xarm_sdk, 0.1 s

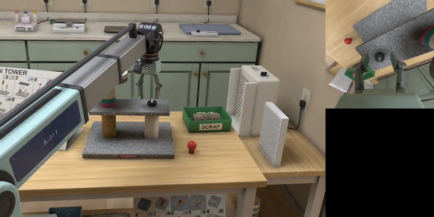R 762 -362 939, 1 0 -100, 45 89 0, 57. Base. Camera -460 -279 1405, 91 -10 -39, -10 -99 3
arm.set_servo_cartesian([762.0, -362.2, 939.4, 179.8, 0.2, 153.2])
arm.set_gripper_position(509)
base.move(0.0, 0.0, 0.0)

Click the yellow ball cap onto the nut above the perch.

arm.set_servo_cartesian([712.0, -328.2, 954.1, 179.8, -0.2, 155.8])
base.move(0.0, 0.2, 0.0)
